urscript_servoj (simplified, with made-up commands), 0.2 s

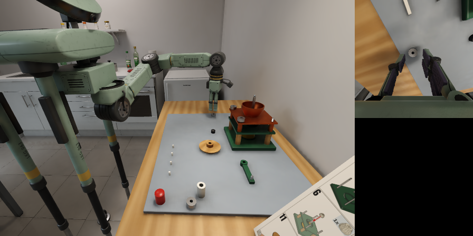R joints -76 111 86 95 69 92 2, 690 226 80, -1 0 -100, -37 -93 0, 42. Torso joints 611. Base. Camera 551 -617 429, -7 89 -45, 100 6 -4
servoj([-1.3236, 1.9403, 1.5064, 1.6516, 1.1987, 1.6075, 0.0350])
rq_move(166)
set_torso([0.611])
set_base([0.000, 0.000, 0.0000])

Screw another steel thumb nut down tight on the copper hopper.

servoj([-1.3312, 1.9300, 1.5206, 1.6629, 1.2121, 1.5915, 0.0157])
set_base([0.000, 0.000, -0.0001])
